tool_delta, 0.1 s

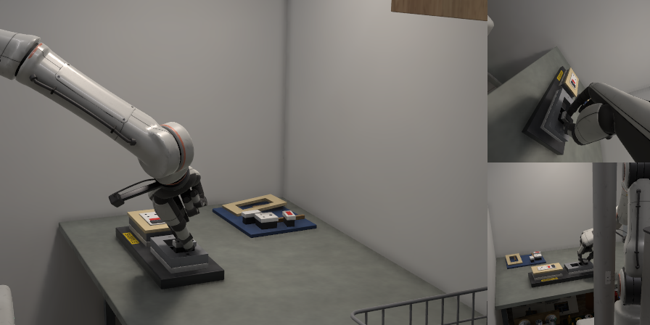R -112 547 1558, 33 92 20, -32 -10 94, 0, tips 19 65 173, 24 101 177, 9 64 89, -14 61 80, -32 59 72. Camera 1485, 0 24 97, 100 -1 0

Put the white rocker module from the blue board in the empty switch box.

R503499507500500500500t505521491i502476494m500500500r500500499l501500500
